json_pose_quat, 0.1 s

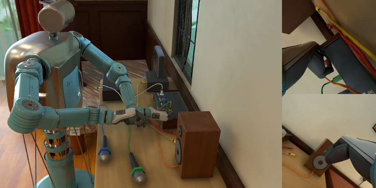R 539 -234 195, 65 17 -74, 72 19 67, 0, tips 32 56 85, 18 53 126, 6 45 84. L 649 104 77, 53 84 -13, -85 53 -6, 1, tips 14 -35 106, 18 -58 108, 6 -45 63. Base. Camera 693 -1215 862, -14 88 -46, 99 16 1
{"right": {"position": [0.539, -0.234, 0.195], "rotation": [0.219, 0.570, 0.739, 0.284], "gripper": 0.000, "thumb": [0.032, 0.056, 0.085], "index": [0.018, 0.053, 0.126], "middle": [0.006, 0.045, 0.084]}, "left": {"position": [0.649, 0.104, 0.077], "rotation": [0.587, -0.380, 0.648, 0.301], "gripper": 0.001, "thumb": [0.014, -0.035, 0.106], "index": [0.018, -0.058, 0.108], "middle": [0.006, -0.045, 0.063]}, "base": [0.000, 0.000, 0.000]}

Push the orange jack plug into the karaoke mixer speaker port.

{"right": {"position": [0.541, -0.234, 0.194], "rotation": [0.219, 0.570, 0.739, 0.283], "thumb": [0.021, 0.044, 0.082], "index": [0.017, 0.049, 0.125], "middle": [0.006, 0.043, 0.077]}, "left": {"position": [0.645, 0.104, 0.066], "rotation": [0.584, -0.376, 0.652, 0.305], "gripper": 0.000, "thumb": [0.020, -0.052, 0.096], "index": [0.022, -0.040, 0.096]}}
